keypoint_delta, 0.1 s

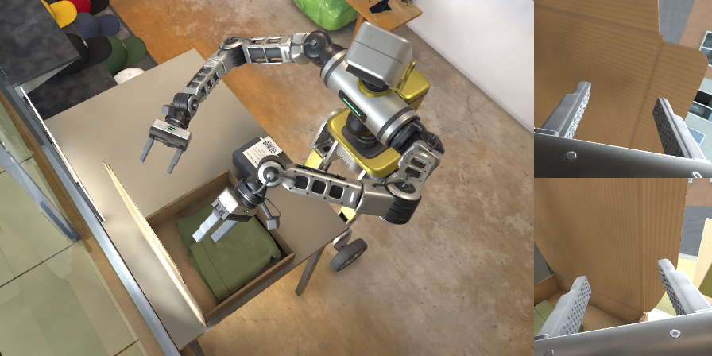R -253 1135 648, -32 11 -94, -94 -15 31, 72. L -82 980 376, -65 55 -52, -45 -84 -31, 67. Base. Camera 1403, 5 88 47, 100 -5 0

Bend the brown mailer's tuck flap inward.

R479498498487479497490492509 L485480486495487503488491499 B500500500
